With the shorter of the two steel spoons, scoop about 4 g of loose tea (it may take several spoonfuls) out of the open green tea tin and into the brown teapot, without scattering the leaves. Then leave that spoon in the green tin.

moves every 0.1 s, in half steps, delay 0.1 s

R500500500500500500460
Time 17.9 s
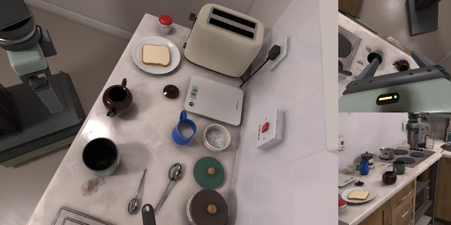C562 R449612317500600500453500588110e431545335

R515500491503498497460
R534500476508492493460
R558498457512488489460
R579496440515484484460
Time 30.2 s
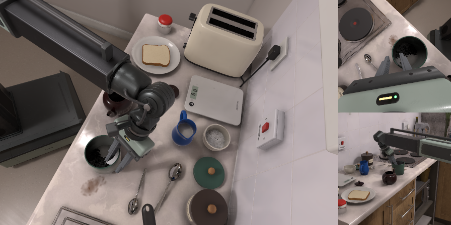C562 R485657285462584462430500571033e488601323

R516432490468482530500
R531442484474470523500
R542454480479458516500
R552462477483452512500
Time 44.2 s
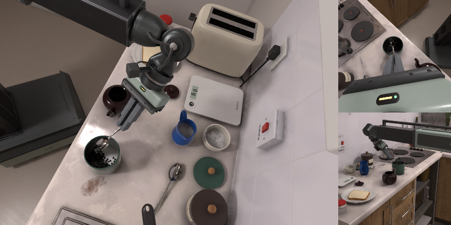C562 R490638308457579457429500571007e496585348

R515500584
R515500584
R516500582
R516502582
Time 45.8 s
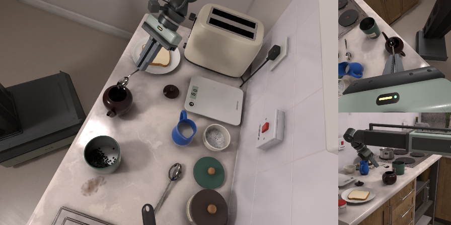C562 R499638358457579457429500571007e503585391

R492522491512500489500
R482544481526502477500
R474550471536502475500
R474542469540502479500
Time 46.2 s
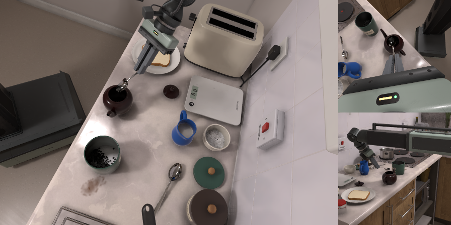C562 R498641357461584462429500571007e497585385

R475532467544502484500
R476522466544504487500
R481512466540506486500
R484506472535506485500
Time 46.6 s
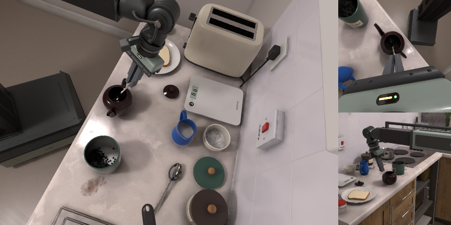C562 R492650349474596494430486570007e486585363

R488502480532506480500
R493500487529508474500
R495494491525508472500
R495488493525508469500
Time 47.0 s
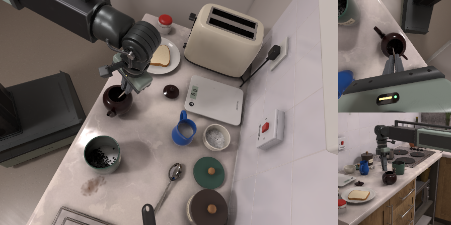C562 R489650344489598518431479569007e475585345

R494482498523508465500
R491476498521508461500
R487470500518506458500
R486464499516504459500
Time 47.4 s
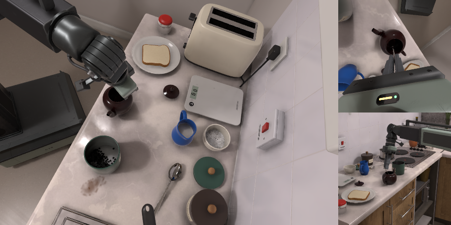C562 R488647343515593535430485570007e458585335

R484460497513504462500
R483460496514502467500
R484462495514502473500
R485462490513500477500
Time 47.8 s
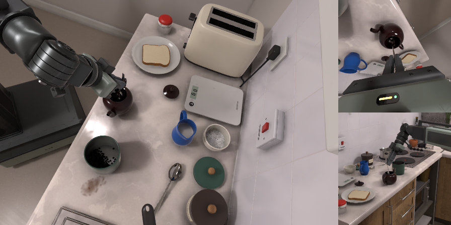C562 R485640343538582542430496571007e440585331

R486462489514500480500
R486460486517500483500
R486456486519500482500
R485454480519500482500
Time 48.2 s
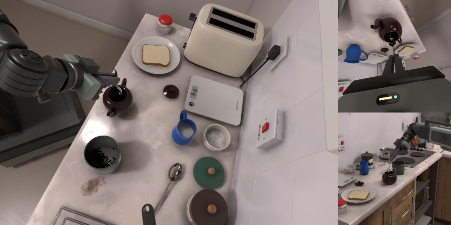C562 R482632341550571550430500571007e430585325

R488468464513500487500
R493486445
R497498421
R495500401
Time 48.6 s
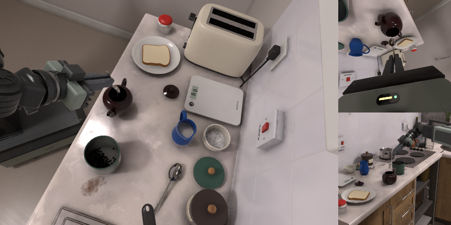C562 R479625333557559557430499571007e426585315

R494502390
R494502390
R494502393
R495500395
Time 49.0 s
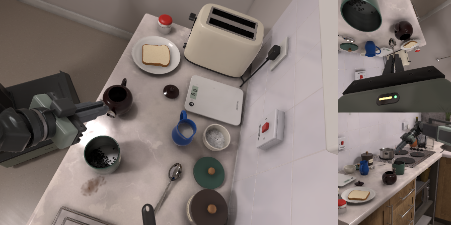C562 R478625311557559557429499571007e427585294

R495500411
R497500433
R499500466
hold
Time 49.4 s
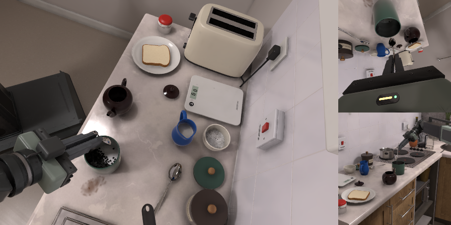C562 R477625292557559557429499571007e427585276

hold
hold
R500500500
hold
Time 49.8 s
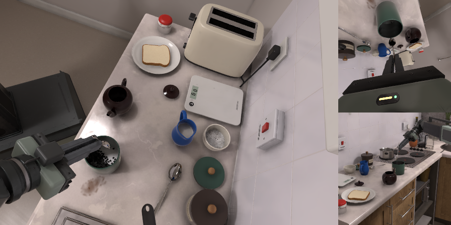C562 R477625291557559557430499571007e427585275

R503518505492500507500
R513548513481500518500
R522572523469500529500
R530582530463500537500
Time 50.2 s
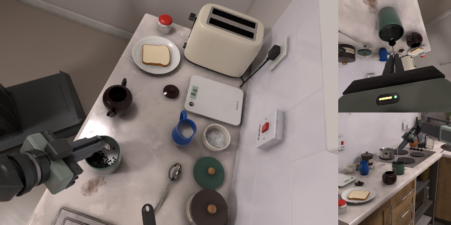C562 R479631292552569551430500571007e430585278

R529578528461500538500
R524564522464500538500
R516550513467500535500
R509538502469500532500
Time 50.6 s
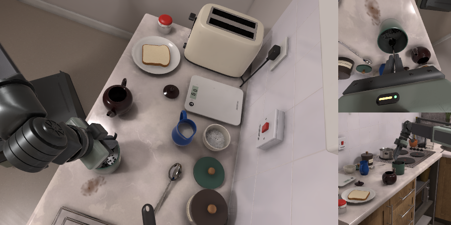C562 R484646298530591530429500571007e446585295

R499526494474500525500
R492518488478500521500
R487512487481500518500
R488508490483500517500
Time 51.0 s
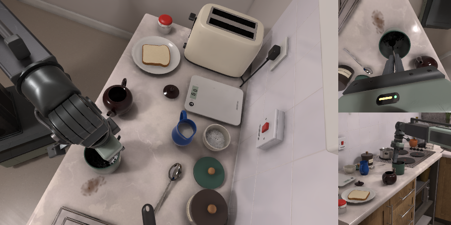C562 R484651297514598514429500571007e457585305

R491506492483500517500
R497504497483500517500
R502502501483500517500
R506498505482500519500
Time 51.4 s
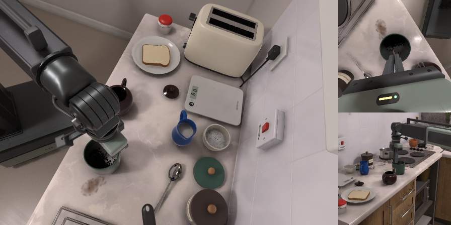C562 R482652295501600500429500571007e463585311

R509494508480500522500
R510490510477500522500
R511484512476500524500
R513478513474500525500
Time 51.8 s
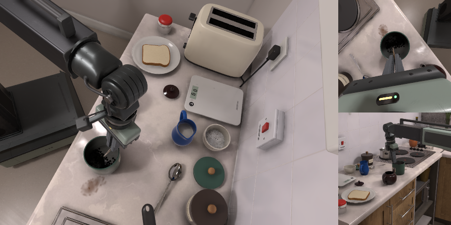C562 R484651297485598485430500571007e473585321

R516472513475500528500
R514466514473500530500
R516460515472500529500
R518454519473500527500
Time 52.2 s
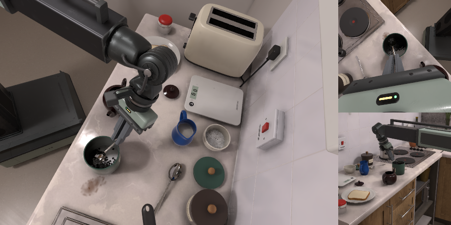C562 R487644300466588467429500571007e486585333

R517460527480500522500
R512478536
R510492552497500503500
R512498571
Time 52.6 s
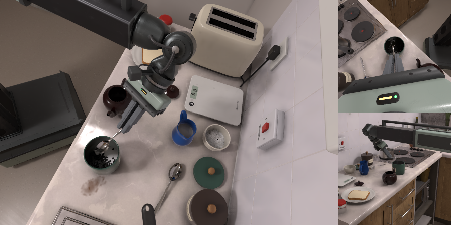C562 R490638306456579457430500571007e497585345

R513502583
R515502587
R513500585
R513500585
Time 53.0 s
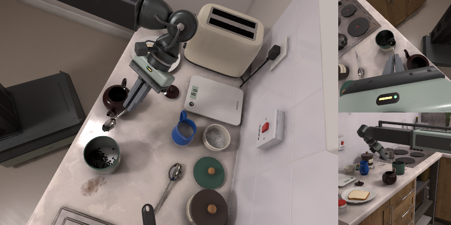C562 R493638323457579457429500571007e498585360

R515502584
R515502584
R513502585
R513500585
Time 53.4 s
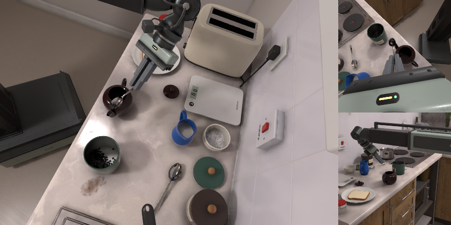C562 R496638339457579457429500571007e501585375

R514500575
R511500560
R507502539
R502502517
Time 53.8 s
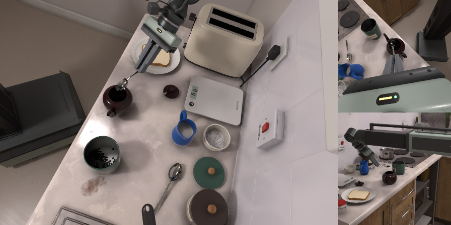C562 R498638355457579457429500571007e503585389

hold
R500500500
hold
hold
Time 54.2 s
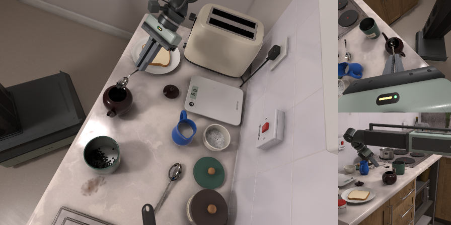C562 R498638358456579457430500571007e503585391

hold
R493524492511500486500
R485544483524500476500
R476548473536502475500
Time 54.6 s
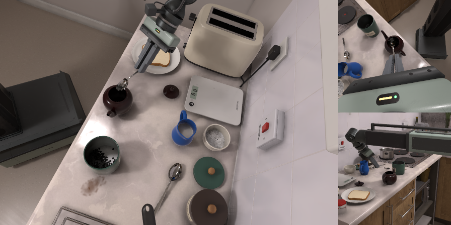C562 R498641357461584461429500571007e501585389

R474542469540502479500
R474534466544502484500
R475522464544504487500
R481514466540506486500
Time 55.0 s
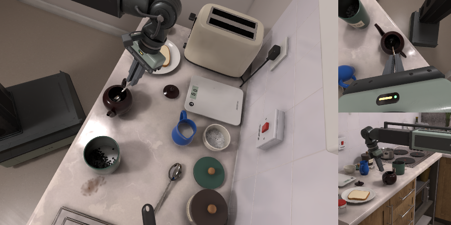C562 R493649351472595485430491571007e488585369

R486508473535506485500
R488502480532506480500
R491500485529508474500
R492494491527508470500
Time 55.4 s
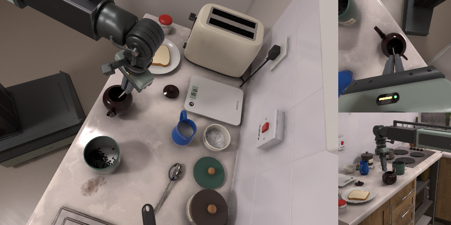C562 R489651344486598515431479569007e478585348

R497488495525508469500
R495482496523508465500
R491476498520508462500
R486470499518506458500
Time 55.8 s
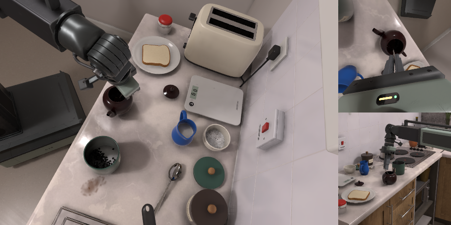C562 R488648343511594533430484570007e463585337

R484464500516504459500
R484460497513504462500
R483460496512502466500
R485462493514502473500
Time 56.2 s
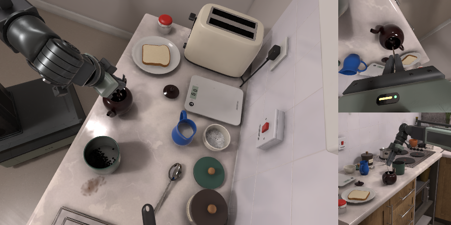C562 R485640343538583542430496571007e443585332

R486464491515500479500
R486462489515500481500
R486460486515500481500
R484456485518500481500
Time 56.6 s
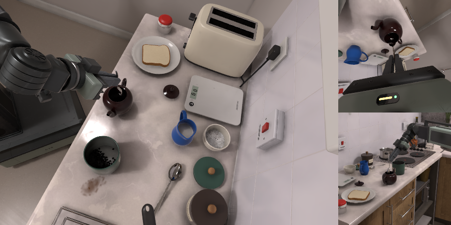C562 R482632341551571549430500571007e432585327

R484454482519500482500
R488468467513500487500
R492486447
R493498423
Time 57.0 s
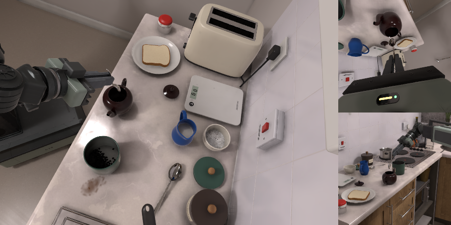C562 R479625336557560556430500571007e425585319

R491502403
R492502393
R492502393
R492502393
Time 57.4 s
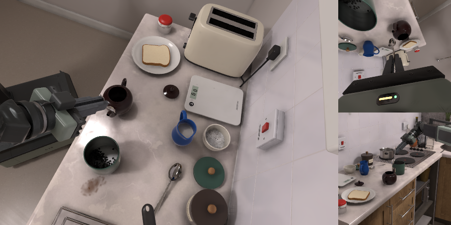C562 R477625314557559556430500571007e425585300

R491500397
R492500414
R495500437
R498502465
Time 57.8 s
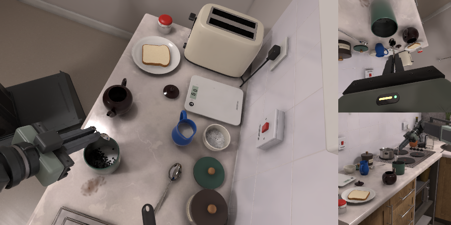C562 R475625296557559556430500571007e425585280

hold
hold
hold
hold
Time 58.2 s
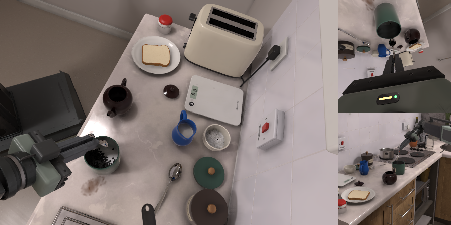C562 R475625292557560556430500571007e425585276

R500496500
R500492500
hold
hold
hold
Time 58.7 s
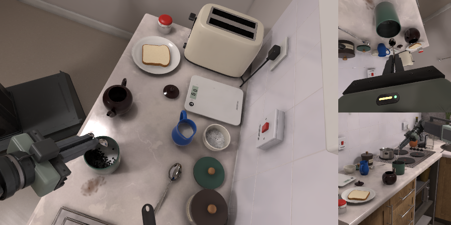C562 R475624291557560556430500571007e425584276

R508532509487498513500
R518564519476498527500
R529582528465500536500
R530582530460500540500
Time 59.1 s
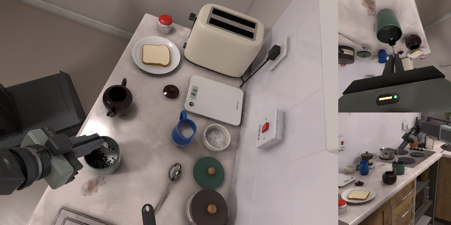C562 R478632294549572549429500571007e430584281

R524570527461500538500
R516556521465500536500
R507542511468500533500
R499532502472500529500
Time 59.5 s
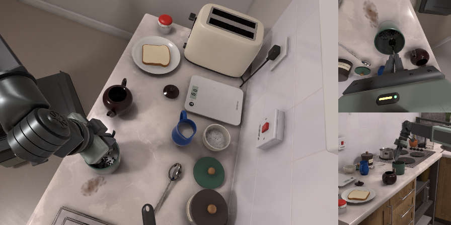C562 R482646299527592527429499571007e447584299

R491522495476500524500
R486514489481500518500
R484508487483500517500
R488506490483500517500
